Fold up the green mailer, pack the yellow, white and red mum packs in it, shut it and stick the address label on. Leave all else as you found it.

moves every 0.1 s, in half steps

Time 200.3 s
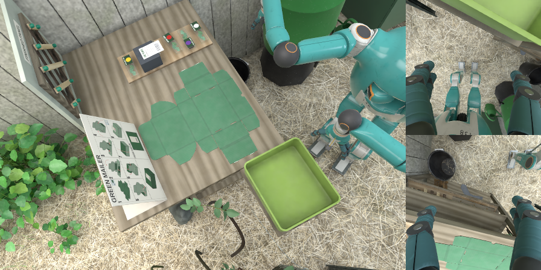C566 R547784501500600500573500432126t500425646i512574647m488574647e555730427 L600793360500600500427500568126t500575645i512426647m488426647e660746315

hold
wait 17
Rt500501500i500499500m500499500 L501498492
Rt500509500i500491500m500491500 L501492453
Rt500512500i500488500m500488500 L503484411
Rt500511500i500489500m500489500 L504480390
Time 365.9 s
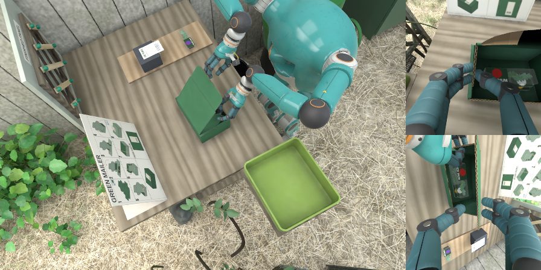C566 R486746424453584473427446458027t500477646i512522646m488522646e485695509 L490782393438569462449502586000t500508645i512494646m488493646e567716357

R503498493
hold
hold
hold
R489512494492500511500t500502500i500499500m500499500 Lt500473483i500519490m500524487
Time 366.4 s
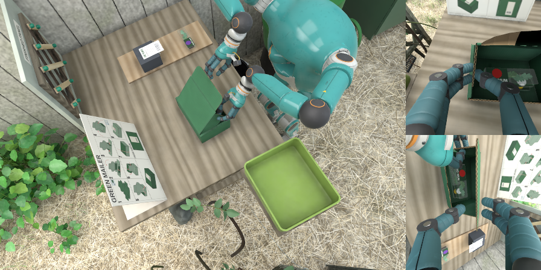C566 R485746423452583472428444458027t500477646i512522646m488522646e485695508 L490782393438569462449502586000t500508645i512494646m488493646e567716357

R480524489485502522500t500509497i500494498m500494498 Lt500471481i500521488m500525485
R482526488489502520500t500505500i500495500m500495500 Lm500526485
R486520488494500511500t500504500 Lt500471481i500522488
R486520490t500501501i500497501m500498501
R487518492t500502500i500498500m500499500
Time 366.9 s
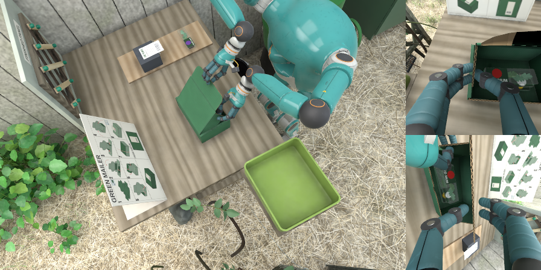C566 R481753420442574466436433463016t500483645i512517646m488517646e484697506 L490782393438569462449502586000t500507644i512494646m488493646e567716357

R491510495t500513495i500490497m500490497
Rt500504500i500495500m500496500
Rt500502501m500497501
Rt500494503i500499502m500499502
Ri500497501m500497501
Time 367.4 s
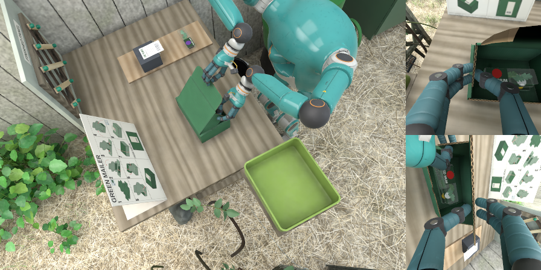C566 R480753420442574466436433463008t500487645i512511647m488512647e483697506 L490782393438569462449502586000t500507644i512494646m488493646e567716357

Ri500496500m500495500
Ri500494500m500494500
Ri500495500m500494500
Rt500512495i500492496m500492496
Rt500524488i500484491m500485491 Lt500477487i500516492m500520489
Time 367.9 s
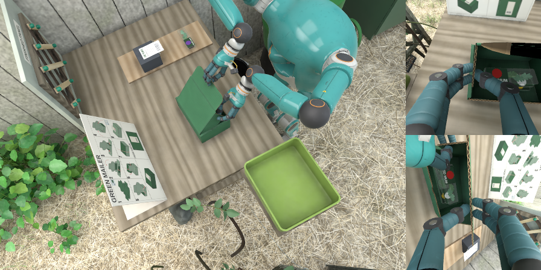C566 R480753420442574466436433463000t500488645i512505646m488504646e483697506 L490782393438569462449502586000t500507644i512494646m488493646e567716357

Rt500531481i500478486m500479486 Lt500492496i500506498m500507497
Lt500501500i500499500m500499500
Ri500478487m500479488 Lt500502500i500498500m500498500
Rt500527483 L500502500502500500500t500503500i500497500m500497500
Lt500504500i500496500m500496500
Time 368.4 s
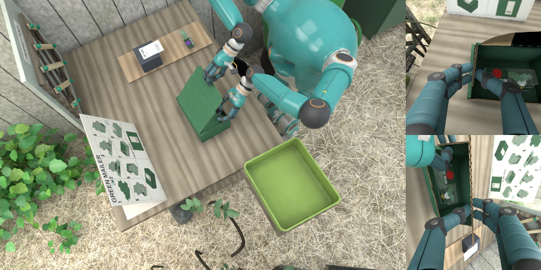C566 R480753420442574466436433463000t500491643i512504645m488504645e483697506 L490782393438569462449502586003t500511645i512491646m488490647e567716357

Lt500511500i500489500m500489500
Lt500509501m500491500
hold
Li500496501
L500496500500500498500
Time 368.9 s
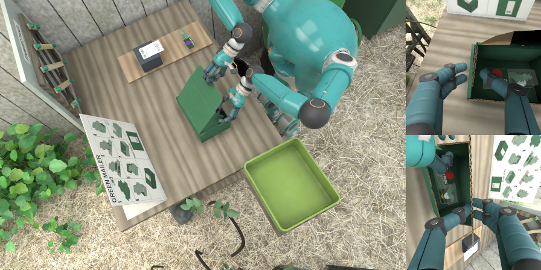C566 R480753420442574466436433463000t500491643i512504645m488504645e483697506 L490782393439570463449502586022t500520646i512481646m488481647e567716357

L511484504506500489500
L522470509513500480500
L526462510517500477500
L527462504519502477500t500503500i500498500m500497500
L538470458520502485500
